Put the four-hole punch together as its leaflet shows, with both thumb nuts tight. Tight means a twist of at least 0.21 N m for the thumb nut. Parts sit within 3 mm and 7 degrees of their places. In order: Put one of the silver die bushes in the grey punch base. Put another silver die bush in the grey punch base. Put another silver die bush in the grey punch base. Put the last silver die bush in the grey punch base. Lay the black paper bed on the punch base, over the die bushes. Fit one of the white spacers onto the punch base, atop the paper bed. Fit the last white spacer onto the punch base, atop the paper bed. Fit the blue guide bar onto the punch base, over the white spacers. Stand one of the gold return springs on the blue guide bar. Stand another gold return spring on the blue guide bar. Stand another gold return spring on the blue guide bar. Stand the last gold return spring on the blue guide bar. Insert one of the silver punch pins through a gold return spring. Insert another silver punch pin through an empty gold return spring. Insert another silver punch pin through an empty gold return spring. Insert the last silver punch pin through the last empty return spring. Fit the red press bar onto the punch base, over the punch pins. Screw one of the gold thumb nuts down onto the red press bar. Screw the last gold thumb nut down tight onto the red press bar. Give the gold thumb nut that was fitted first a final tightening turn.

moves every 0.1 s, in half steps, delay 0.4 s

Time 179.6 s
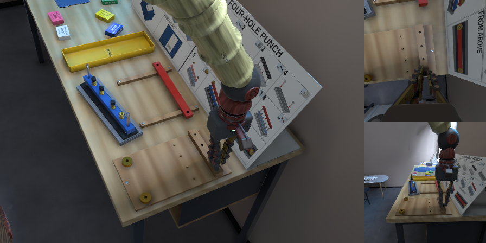C550 R543705393500600500593500538011e487553358

R492424503
R480408506
R460408516
R440420526
R424440536
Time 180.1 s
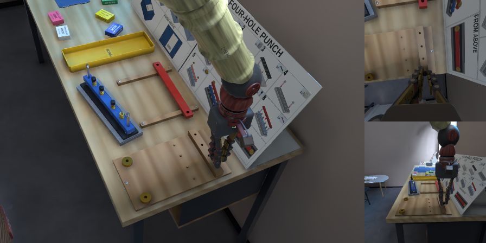C550 R543699393500600500593500538011e485545357

R415456542
R407472544
R406482545
R406490545
R404494543
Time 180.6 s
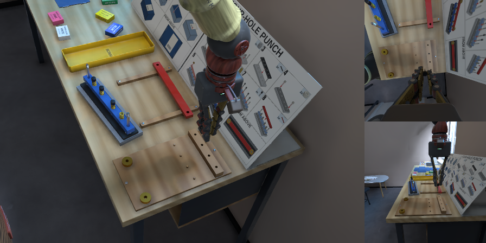C550 R529679400501600500593499538011e473527360

R404496543
R404496543
R406502545
R406510542
R419528537
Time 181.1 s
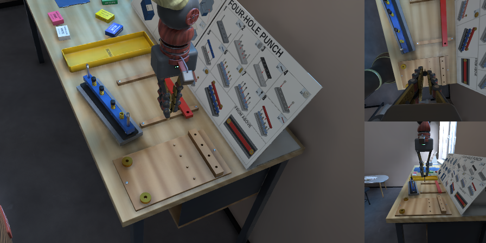C550 R504676412500600500593500538011e459521368

R435542529
R463548516
R487542506
R498524497
hold
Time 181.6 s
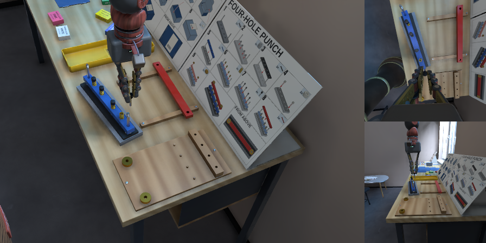C550 R481680424500600499593500538011e448523377

hold
hold
hold
hold
hold
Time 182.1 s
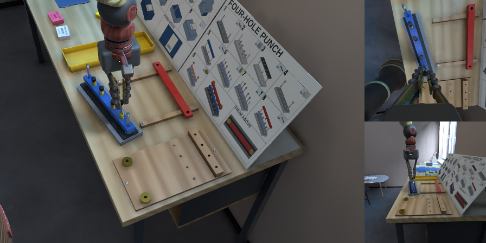C550 R478688425500600500593500538011e448528380

hold
hold
hold
R499500498
R499506498
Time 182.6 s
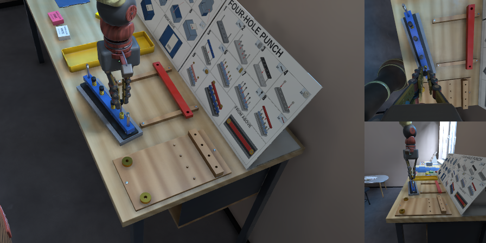C550 R478688425500600500593500538011e449528380

R501508497
R501506497
R501506497
R498506497
R498506497
R499506498
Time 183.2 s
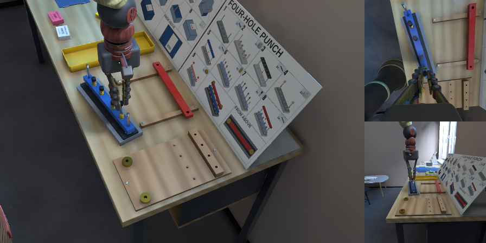C550 R478690425500600500593500538011e449529380

R501508497
R501508497
R499506498
R498506497
R498504497
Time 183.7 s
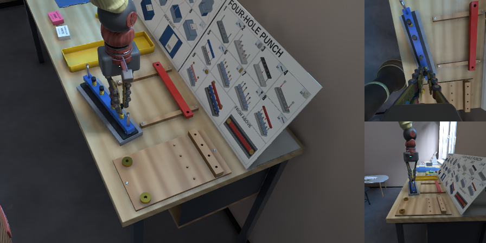C550 R478692425500600500593500538011e450532381

hold
R501498497
R501500497
hold
R499496498
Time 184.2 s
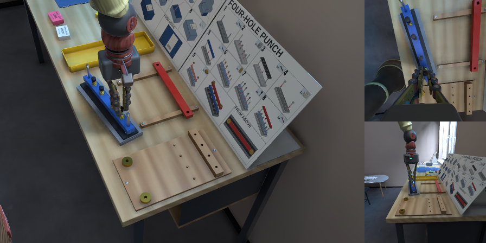C550 R478695425500600500593500538011e450533382

hold
hold
hold
hold
hold
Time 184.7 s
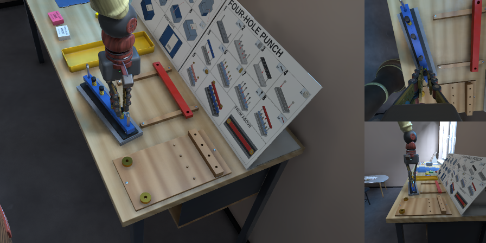C550 R478695425500600500593500538011e450534382

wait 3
R501498497
R499500498
hold
R498498497
R500498496
hold
R502498499
R500498500
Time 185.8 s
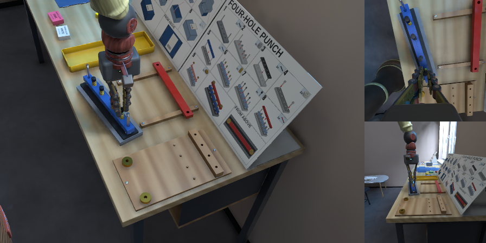C550 R478696425500600500593500538011e450534382

R499498498
R498498497
hold
hold
hold
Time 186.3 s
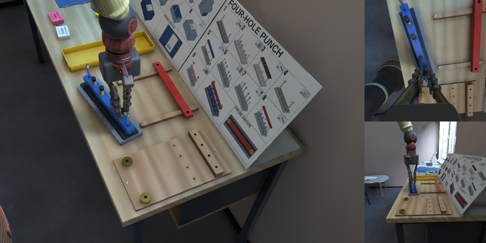C550 R478696425500600500593500538011e450535383

R501498497
R501502497
R499504498
R499506498
R498506497
hold
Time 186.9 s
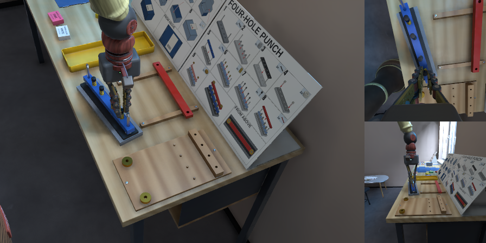C550 R478697425500600500593500538011e450535383

R498496497
hold
hold
hold
hold
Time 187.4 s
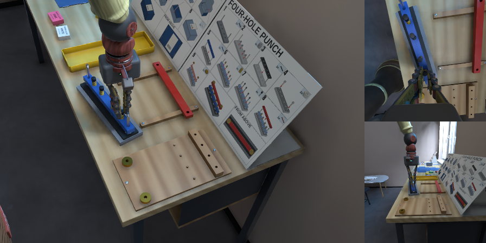C550 R478698425500600500593500538011e451536383

hold
R501496497500500500515
R501496497500500500512
hold
hold
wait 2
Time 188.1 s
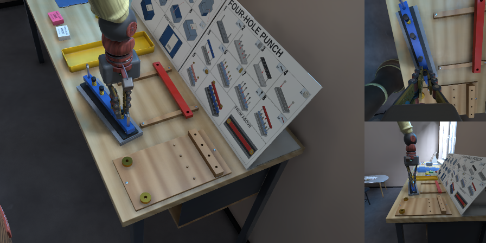C550 R478698425500600500593500538011e451536383

hold
hold
R499490498
R501476497
R508464505
R527468521
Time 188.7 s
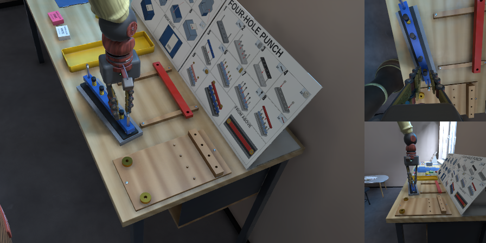C550 R478698425500600500593500538023e451536383

R549478540500498500512
R567488557
R576490568500496500500
R579494569
R579498566502496499500
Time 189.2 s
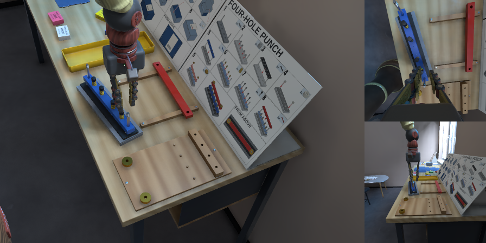C550 R483692430500600500592500538023e452534383

R578502567502496499500
R574512565502496499500
R567530557
R550544542502498499500
R527546521503498498500
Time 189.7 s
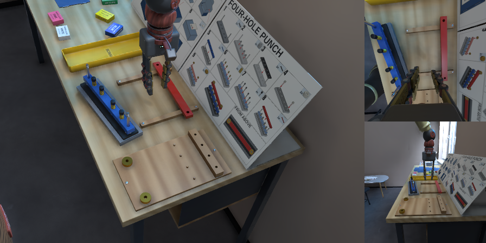C550 R507693451499600499591501542035e460549388

R508536505
R498516497
R498500497
hold
hold
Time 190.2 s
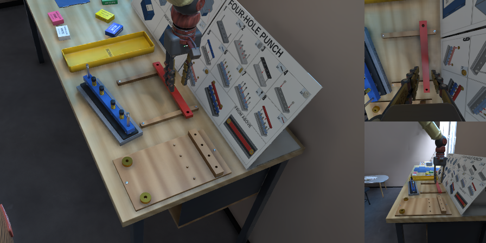C550 R516703459499600499590501543035e465570391

hold
hold
hold
hold
hold
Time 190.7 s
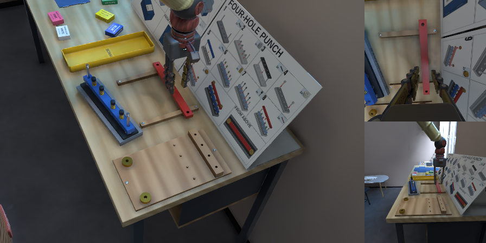C550 R516704459499600500590500543035e465570391

hold
R493504507
R487514520500498500500
R482522528
R483524530
R487524517
R495520503
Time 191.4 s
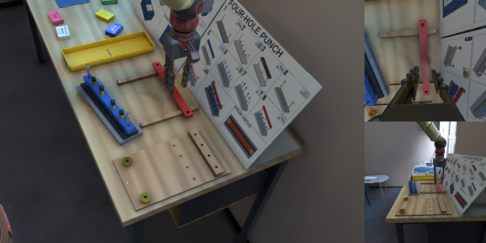C550 R515705461499600500590501543035e464573393

R500508496
hold
hold
R498496497500500500478
hold
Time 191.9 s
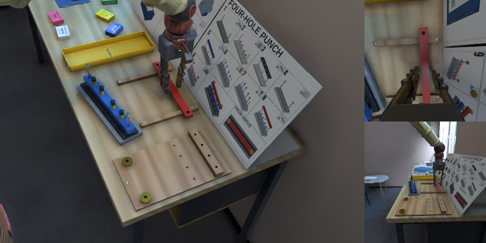C550 R512712466499600500590501544035e463582394

hold
hold
hold
hold
hold
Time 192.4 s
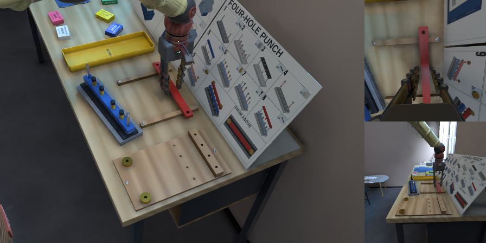C550 R512712466499600500590501544035e463582395

hold
hold
hold
hold
hold
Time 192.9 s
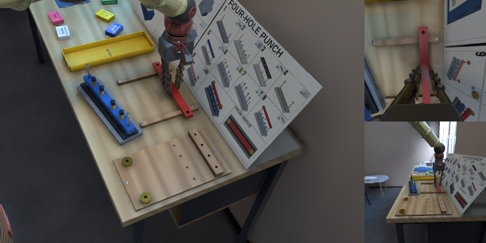C550 R512712466499600500590501544024e463582395

hold
hold
R497494495
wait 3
R500474496
R498450497500498500500
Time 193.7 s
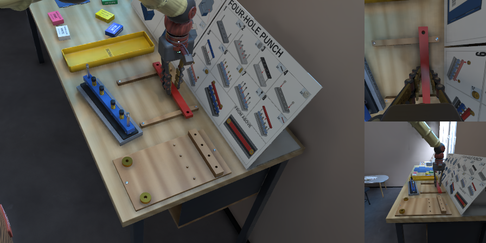C550 R512712466499600500590501544023e463582395

R494420494502496499500
R483404487500494500500
R466398479500492500500
R449408471498492501500
R432430463498492501500
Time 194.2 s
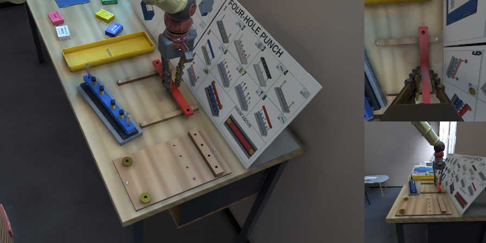C550 R512706466500600500589500545023e462572394

R418450457498492501500
R410472450497492502500
R409484449497492502500
R407494450498492501500
R407498450498492501500
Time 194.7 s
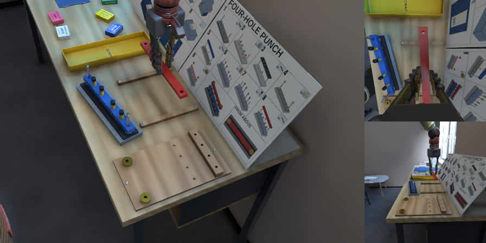C550 R500684459501600501586499551023e454543390

R413502451498492501500
R425506455499492503500
R449514468
R473518484
R492512495500498500500
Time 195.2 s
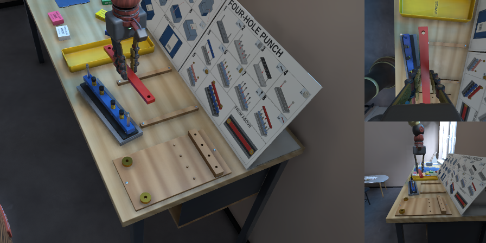C550 R475682446501600500582500557023e443530387

R498502497
hold
hold
hold
hold
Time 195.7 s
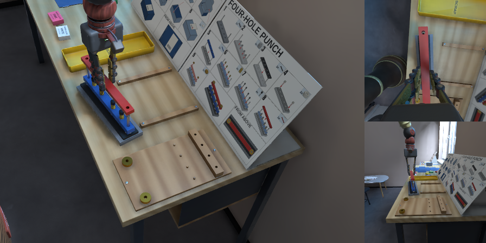C550 R466687441500600500580500560023e440530387

hold
hold
hold
R499496498
hold
hold
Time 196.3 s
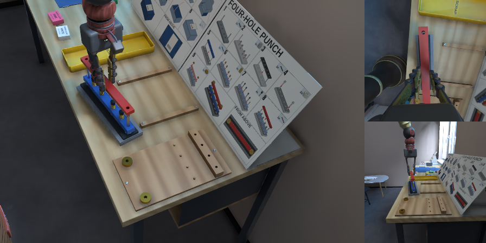C550 R466687441500600500580500560023e440530387

R501494497
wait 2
R499498498
R499502498
R499504498
R500504496
R500502496
R500502496
R499502498502500499500
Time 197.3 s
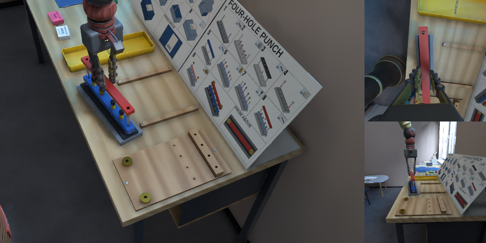C550 R466688441500600500580500560023e440531388

R498502497502500496500
R497502495504500495500
R495500496506500494500
R498500497504500495500
R498502497
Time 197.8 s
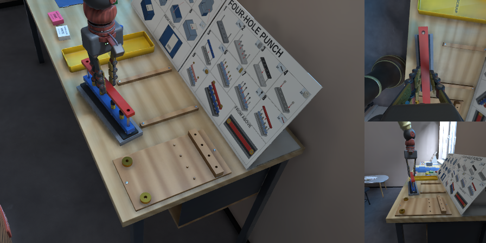C550 R466690441500600500580500560023e440532388

R498504497
R498506497
R498504497
R500504496
R501502497498502501500
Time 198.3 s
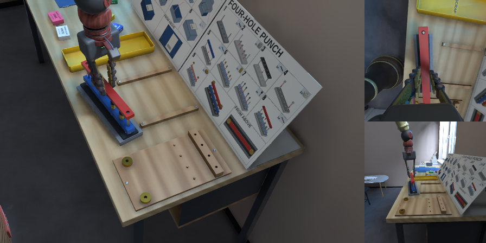C550 R466691441504600503580495560023e439532388

R502504499494502506500
R502504499494500509500
R501504497
R501502497
R498502497
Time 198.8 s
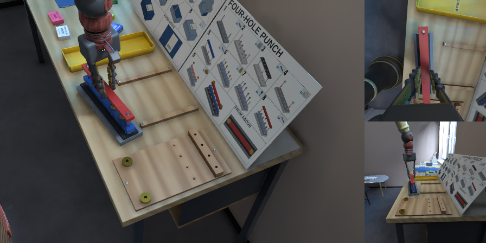C550 R466693441503600502580496560023e440535389

hold
hold
R501502497
hold
R499496498
